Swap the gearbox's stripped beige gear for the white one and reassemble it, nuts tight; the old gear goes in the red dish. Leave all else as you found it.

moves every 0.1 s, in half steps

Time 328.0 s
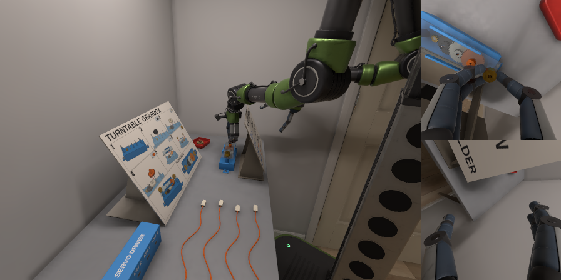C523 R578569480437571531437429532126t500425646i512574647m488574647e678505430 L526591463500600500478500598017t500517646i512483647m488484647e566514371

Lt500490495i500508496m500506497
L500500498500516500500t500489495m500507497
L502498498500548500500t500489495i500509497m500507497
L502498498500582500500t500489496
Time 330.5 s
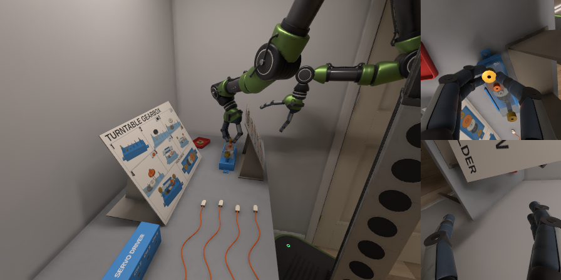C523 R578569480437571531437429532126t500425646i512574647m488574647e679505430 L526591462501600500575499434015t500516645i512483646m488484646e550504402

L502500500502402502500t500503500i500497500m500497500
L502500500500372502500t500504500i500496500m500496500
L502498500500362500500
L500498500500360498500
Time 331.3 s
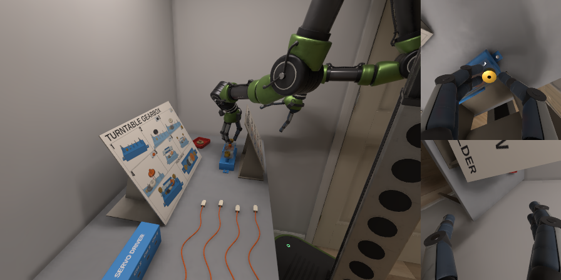C523 R578569480437571531437429532126t500425646i512574647m488574647e678505430 L526591463500600499572501569027t500522645i512478646m488478646e559512382

L498498498502360502500t500501500
L498498498502370502500
L498498500501382504500
L498498502504408503500
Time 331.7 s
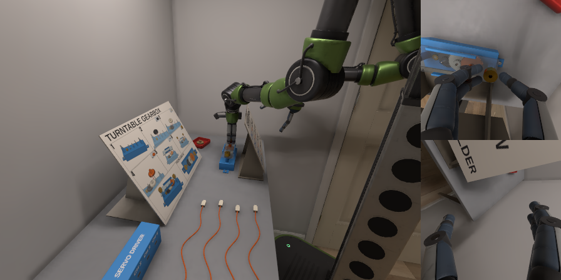C523 R578569480437571531437429532126t500425646i512574647m488574647e678505430 L526591463501600499511501599028t500523645i512478646m488478646e565514373

L500498502504446503500
hold
hold
hold
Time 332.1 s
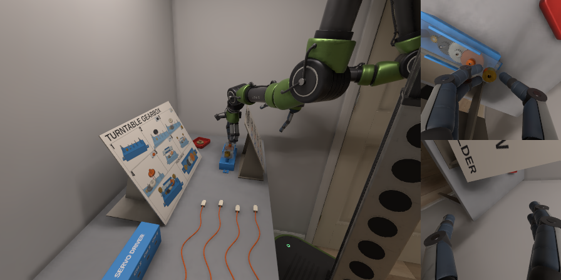C523 R578569480437571531437429532126t500425646i512574647m488574647e678505430 L526591463500600500479500598028t500523645i512478646m488478646e566514371

hold
Lt500496500i500505500m500504500
hold
Lt500496500m500504500
Lt500496500i500505500m500504500
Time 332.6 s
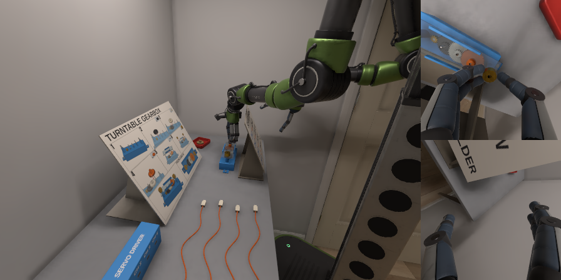C523 R578569480437571531437429532126t500425646i512574647m488574647e678505430 L526591463500600500479500598021t500520645i512481647m488481646e566514371

L500500498500498500500t500496500i500501500m500504500
Lt500496500i500499500m500504500
Lt500498499i500503499m500501499
Lt500493497i500508497m500505498
Lt500493497
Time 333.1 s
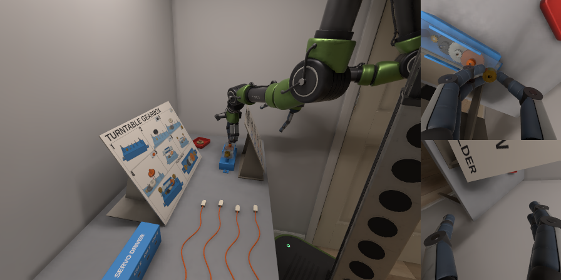C523 R578569480437571531437429532126t500425646i512574647m488574647e678505430 L526591463500600500478500598016t500517645i512483646m488484646e566514371

Lt500492497i500508498m500506498
L502498498500520500500t500491497i500508498m500507498
L502498498500552500500
L502498498500584500500i500509497
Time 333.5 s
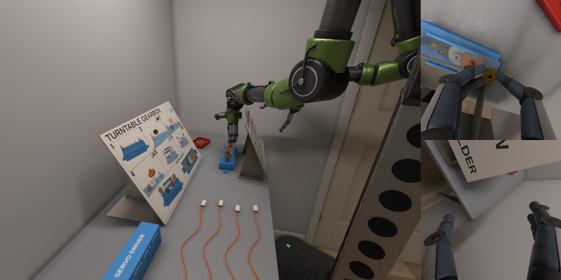C523 R578569480437571531437429532126t500425646i512574647m488574647e678505430 L526591463500600500495500600015t500517645i512484646m488485646e566514371

L502500498500606500500
L504500499500616500500t500490496
L504498499502622498500
L502498498502622498500
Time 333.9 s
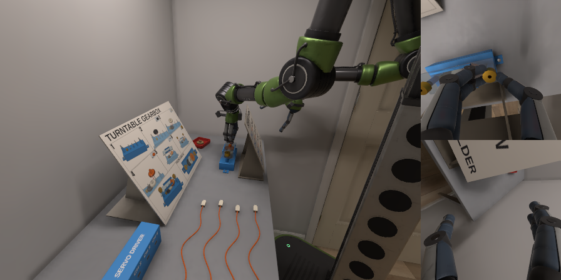C523 R578569480437571531437429532126t500425646i512574647m488574647e678505430 L526592463499600500558501581015t500516644i512484646m488485646e562513377

L503498496500622498500t500491497
L503498496500622500500
L503498496500622500500
L503498496500622500500
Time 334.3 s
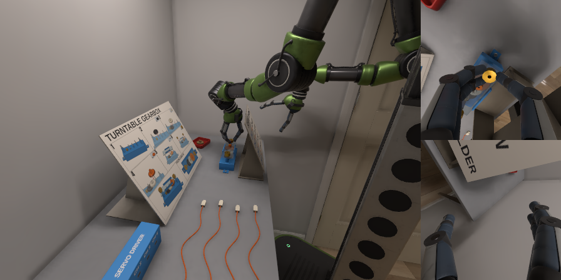C523 R578569480437571531437429532126t500425646i512574647m488574647e678505430 L526592463499600501597501523015t500516645i512484646m488485646e555510387

L503498496498622498500
L501498496498622500500t500490496i500509497m500507497
L501498496498622500500t500489496i500510497m500509497
L501498496498610500500t500487495i500511496m500510496
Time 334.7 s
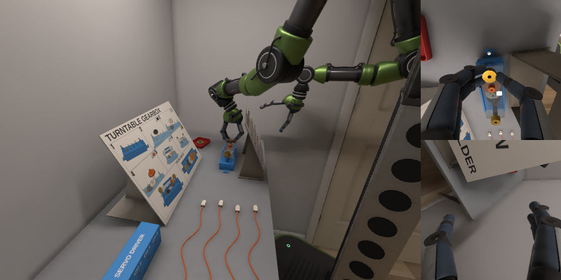C523 R578569480437571531437429532126t500425646i512574647m488574647e679505430 L526592462500600501588501453014t500516644i512484646m488485646e550506398

L503498496498574500500t500490497i500509497m500507498
L502498498t500492497
Lt500490496m500508497
Lt500489495i500511496m500510496
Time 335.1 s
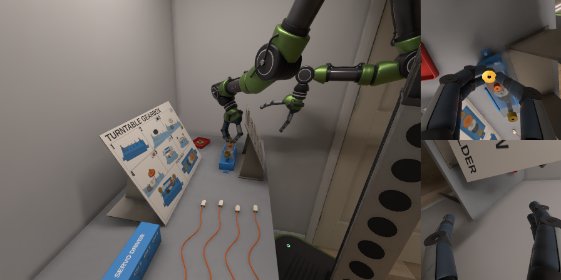C523 R578569480437571531437429532126t500425646i512574647m488574647e679505430 L526592462500600500575500434014t500516645i512484646m488484646e550504402

Lt500488495i500512496
Lt500492497i500508498m500507498
L502498498500496500500t500498500i500502500m500502500
L502498498500480500500t500501500i500499500m500499500
L502498500500440500500t500503500i500498500m500498500
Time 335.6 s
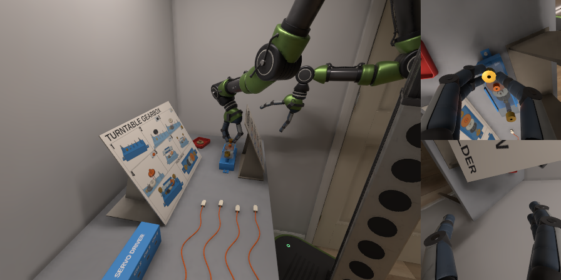C523 R578569480437571531437429532126t500425646i512574647m488574647e679505430 L526591462500600500576500436016t500516645i512483647m488483647e550504402

L502500500502398500500t500504500i500497500m500497500
L502500500502370500500t500505500i500496500m500496500
L500500500502360498500t500505500i500496499m500496499
L500498500502358498500i500497500m500497500
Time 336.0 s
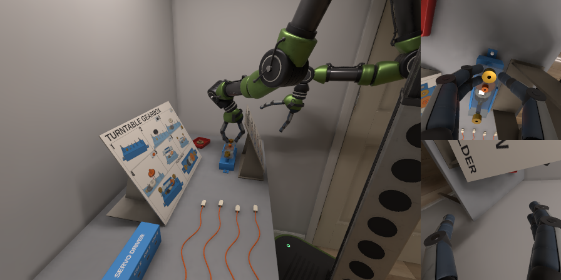C523 R578569480437571531437429532126t500425646i512574647m488574647e679505430 L527592463499600500600501506026t500522645i512479646m488479646e552508394

L500498500502358498500
L500498500502358500500
L500498500502358500500
L500498500502360500500
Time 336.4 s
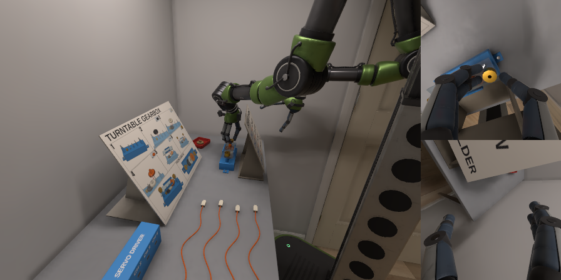C523 R578569480437571531437429532126t500425646i512574647m488574647e678505430 L526592463500600499570501571029t500523645i512477647m488478647e559512381

L498498500502362500500
L498498500502372502500
L498498500502382502500
L500498502504410503500
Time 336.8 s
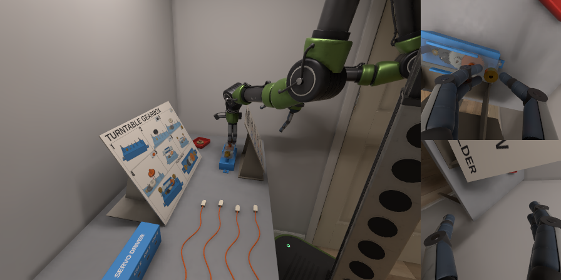C523 R578569480437571531437429532126t500425646i512574647m488574647e678505430 L526592463501600498493502600029t500523645i512477647m488477647e565514373

L500498502504448503500
hold
hold
hold
Li500502500m500501500
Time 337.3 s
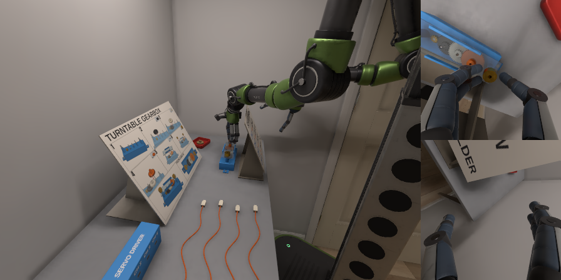C523 R578569480437571531437429532126t500425646i512574647m488574647e678505430 L526592463500600500478500598029t500523645i512477647m488477647e566514371

Lt500492501i500506500m500505500
Lt500491501
Lt500496501i500506500m500505500
Li500506500m500505500
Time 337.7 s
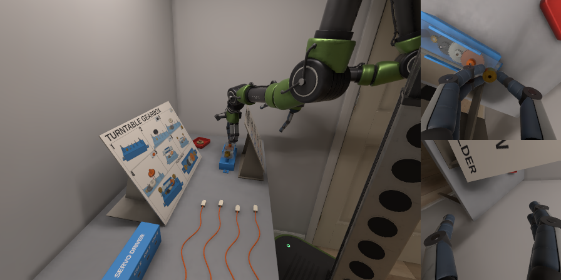C523 R578569480437571531437429532126t500425646i512574647m488574647e678505430 L526591463500600500479500598019t500518646i512482647m488483647e566514371

Lt500497499i500502499m500502500
Lt500491497i500505498m500504499
Lt500486495i500508497m500506497
Li500509497m500507497
L502498498500522500500
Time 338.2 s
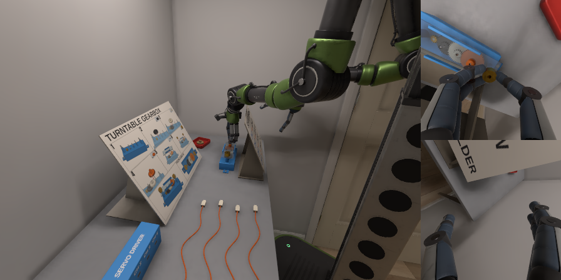C523 R578569480437571531437429532126t500425646i512574647m488574647e678505430 L526592463500600500479500598015t500516646i512483647m488484646e566514371

L502498498500554500500
L503498496500586500500i500510497
L503498496500608500500t500487495i500510496m500507497
L503498496502618500500t500486494i500511496m500508497
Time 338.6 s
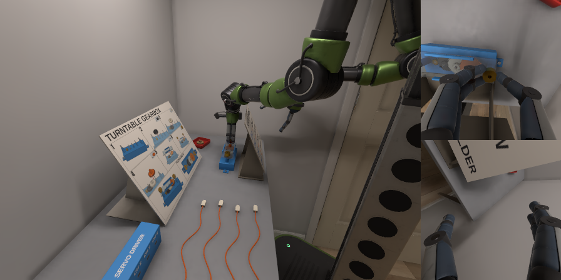C523 R578569480437571531437429532126t500425646i512574647m488574647e678505430 L526592463499600499519501598015t500516646i512483647m488485646e564514374

L503498496502622498500t500484494i500512496m500509497
L503498496500622498500t500484493i500513495
L503498496500622498500
L503498496498622498500
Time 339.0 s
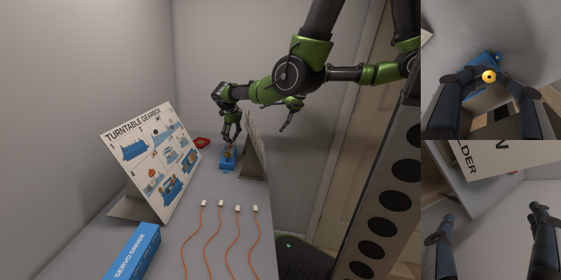C523 R578569480437571531437429532126t500425646i512574647m488574647e678505430 L526592463499600500579500562014t500515645i512483647m488485646e558512382

L501498496498622498500
L501498496498622500500
L501498496500622500500
L501498496500622500500
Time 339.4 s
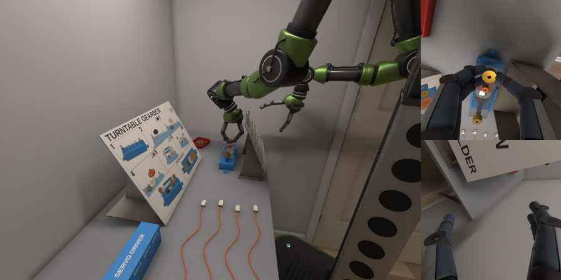C523 R578569480437571531437429532126t500425646i512574647m488574647e678505430 L527592463499600501600501494014t500515645i512483647m488485646e552508393

L501498496498622500500
L500498498498606500500
L500496498498570500500
hold
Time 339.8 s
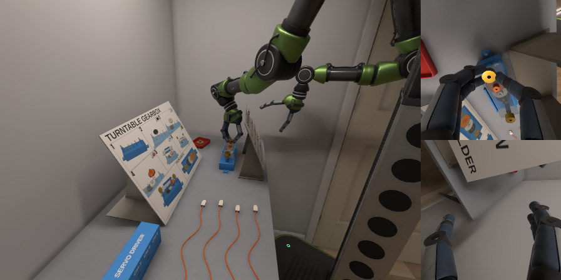C523 R578569480437571531437429532126t500425646i512574647m488574647e679505430 L526592462500600500576500435014t500515645i512483647m488484646e550504402

hold
hold
hold
Lt500486494m500511496
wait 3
L502494500500498500500t500491497i500508497m500506498
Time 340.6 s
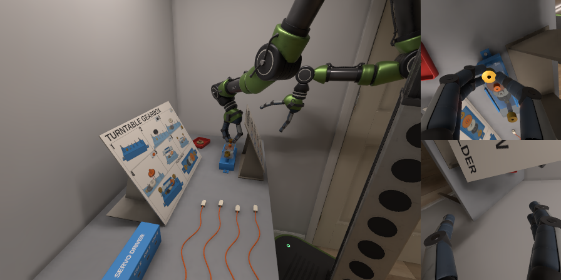C523 R578569480437571531437429532126t500425646i512574647m488574647e679505430 L526592462500600500575500434014t500515645i512484647m488484646e550504402

L502496500500488500500t500499500i500501500m500501500
L502496500500450500500t500501500i500499500m500499500
L502496500502406500500t500502500i500498500m500498500
L502496500502374500500t500503499i500496499m500497499
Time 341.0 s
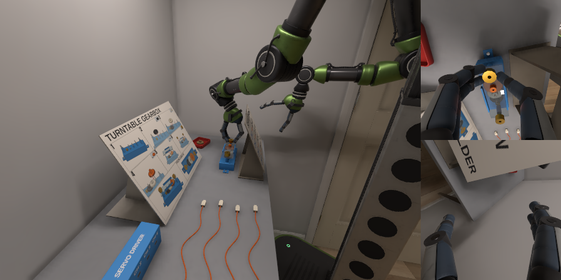C523 R578569480437571531437429532126t500425646i512574647m488574647e679505430 L526591463499600500593501462019t500518646i512482647m488482647e550505400

L502498500500362500500t500505499i500494499m500495499
L502500498500360498500t500506500i500496500m500495500
L500500498500360498500t500504500
L500500498502360498500m500499500
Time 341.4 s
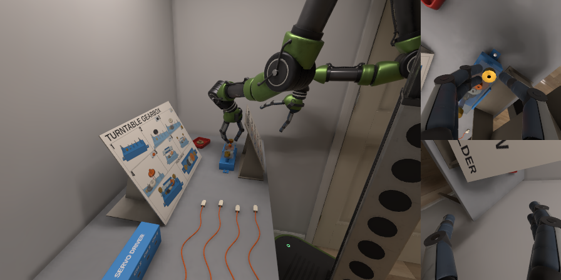C523 R578569480437571531437429532126t500425646i512574647m488574647e679505430 L526591463500600499591500542029t500524645i512477647m488477646e554510388

L500500500502358500500
L500500498502358500500m500501500
L500500498502360502500
L498498498502370502500
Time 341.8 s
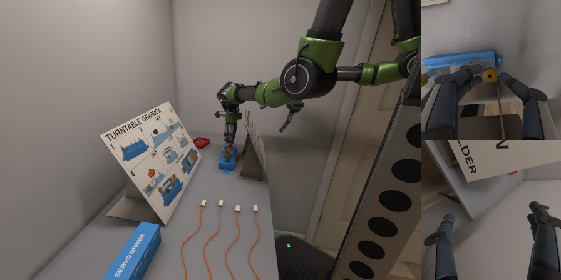C523 R578569480437571531437429532126t500425646i512574647m488574647e678505430 L526591463501600499530501595029t500524645i512477647m488478646e562513376

L498500500502380502500
L498498500504406503500
L500500500504442503500
L502498500502474502500
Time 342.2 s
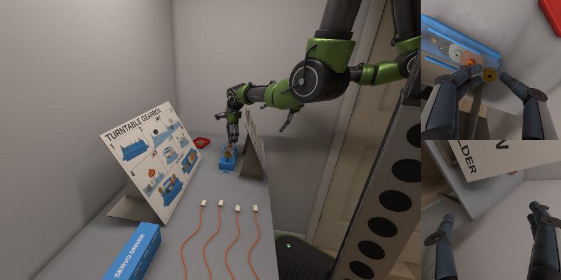C523 R578569480437571531437429532126t500425646i512574647m488574647e678505430 L526591463500600500482500598029t500524645i512477647m488478646e566514371

hold
hold
hold
Lt500493500i500505500m500504500
Lt500491500
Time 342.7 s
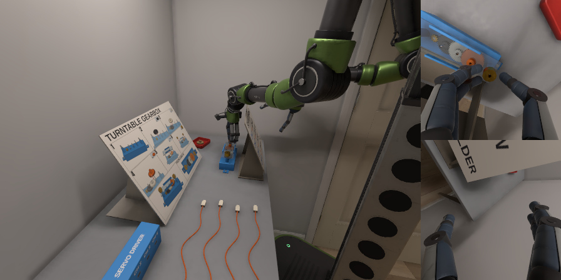C523 R578569480437571531437429532126t500425646i512574647m488574647e678505430 L526591463500600500478500598027t500523645i512478647m488478646e566514371

Lt500496500i500505500m500504500
Lt500496500i500505500m500504500
Lt500501500i500501500m500504500
Lm500504500
Lt500497499i500503499m500501500
Lt500491496i500508497m500504498
Lt500486495i500512496m500508497
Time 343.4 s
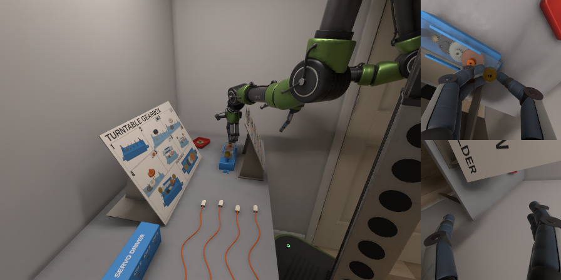C523 R578569480437571531437429532126t500425646i512574647m488574647e678505430 L526591463500600500478500598016t500517645i512483647m488484646e566514371

Lt500489496i500509497m500506497
L500498498500516500500
L500500498500548500500t500491497m500506498
L502500498500582500500
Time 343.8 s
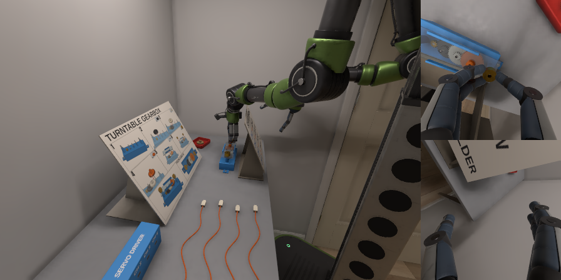C523 R578569480437571531437429532126t500425646i512574647m488574647e678505430 L526591463500600499487500599015t500516645i512483646m488485646e566514371

L502500498500604500500i500509497
L502500498502616500500t500489496i500510497m500506498
L502500498502620498500t500488496i500511497m500507498
L502500498500622498500t500487495i500512496m500508497
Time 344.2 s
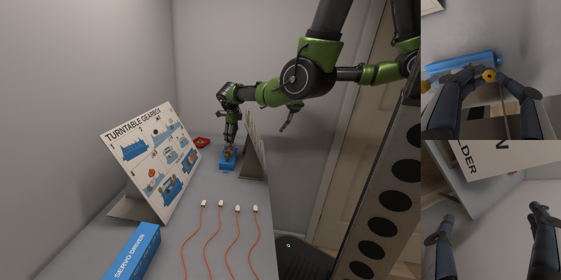C523 R578569480437571531437429532126t500425646i512574647m488574647e678505430 L526591463499600500549501587015t500516645i512483647m488485646e562513377

L502500498500624498500m500509497
L501500496500624498500
L501500496500622498500i500513496
L501500496498622500500
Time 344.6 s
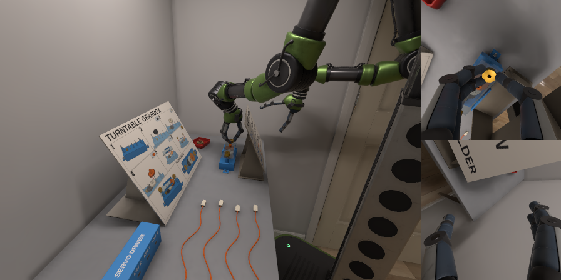C523 R578569480437571531437429532126t500425646i512574647m488574647e678505430 L527591463500600501594500533014t500515644i512483647m488485646e555510387

L500500498498622500500
L500498498498622500500
L500498498498622500500
L500498498498614500500
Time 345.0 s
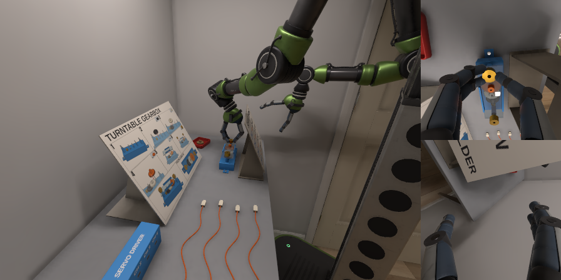C523 R578569480437571531436429532126t500425646i512574647m488574647e678505430 L526591462500600501589500455014t500515645i512484647m488485646e550506398

L500498498498580500500
hold
hold
hold
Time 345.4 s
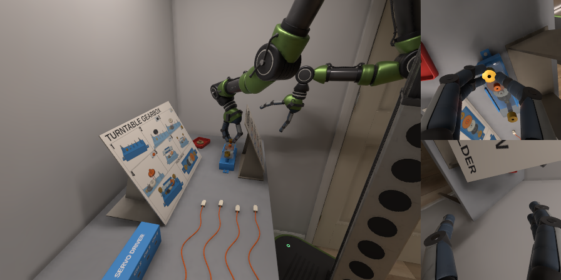C523 R578569480437571531436429532126t500425646i512574647m488574647e679505430 L526591462501600500575499434014t500515644i512483647m488485646e550504402

Li500511496
L502500498500498502500t500494498i500505498m500504499
L502500500500488502500t500501500i500500501m500499500
L502500500500448502500t500502500i500499500m500498500
L502500502500406502500t500503500i500498500m500497500
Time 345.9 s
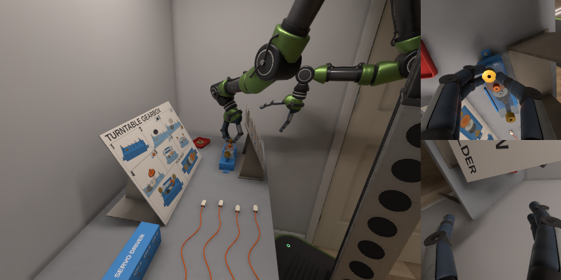C523 R578569480437571531437429532126t500425646i512574647m488574647e679505430 L526591462501600500580500440017t500517645i512482647m488483646e550505401

L502500500500374502500t500503500i500496500m500497500
L502498500500362500500t500504500i500495500m500496500
L502498498500358498500t500504500m500496500
L500498498502358498500
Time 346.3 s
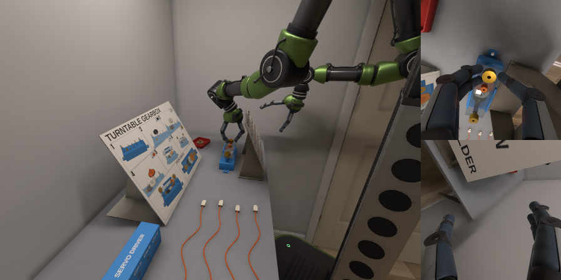C523 R578569480437571531437429532126t500425646i512574647m488574647e679505430 L527591463500600500599500512026t500521645i512478647m488479646e553509391

L500500498502358500500m500499500
L498500500502358500500t500501500
L500498500502358500500
L498498500502360500500
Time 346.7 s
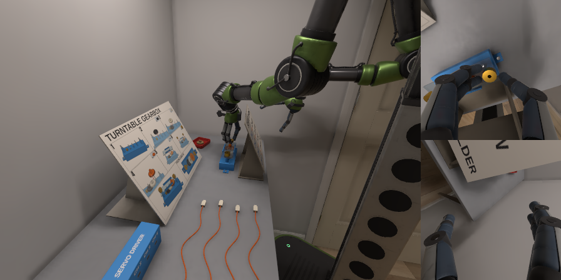C523 R578569480437571531437429532126t500425646i512574647m488574647e678505430 L526592463500600499558501582029t500523645i512477647m488477646e560513379

L498498500502370502500
L498498500502380502500
L500498502502404502500
L500498502504440503500
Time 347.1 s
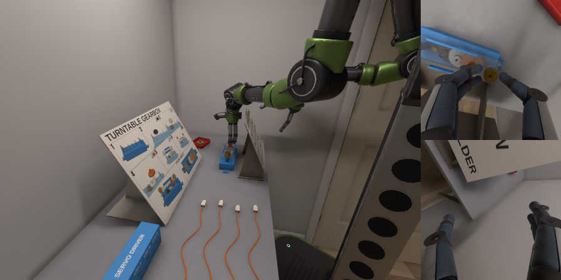C523 R578569480437571531437429532126t500425646i512574647m488574647e678505430 L526592463501600499490501599029t500523645i512477647m488477646e566514372

hold
hold
hold
hold
hold
